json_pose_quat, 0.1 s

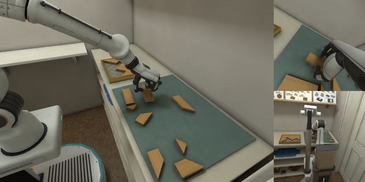R 661 -7 898, 0 0 -100, 97 -23 0, 21, tips 24 37 155, 24 96 157, 9 64 90, -15 61 80, -32 59 73. Base. Camera 398 -493 1326, 31 73 -61, 92 -39 0
{"arm": {"position": [0.661, -0.007, 0.898], "rotation": [0.001, 0.784, 0.621, 0.001], "gripper": 0.021, "thumb": [0.024, 0.037, 0.155], "index": [0.024, 0.096, 0.157], "middle": [0.009, 0.064, 0.090], "ring": [-0.015, 0.061, 0.080], "little": [-0.032, 0.059, 0.073]}, "base": [0.000, 0.000, 0.000]}

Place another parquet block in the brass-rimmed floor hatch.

{"arm": {"position": [0.675, 0.051, 0.900], "rotation": [0.000, 0.808, 0.589, 0.006], "gripper": 0.006, "thumb": [0.025, 0.051, 0.150], "index": [0.026, 0.082, 0.151], "little": [-0.031, 0.059, 0.072]}}
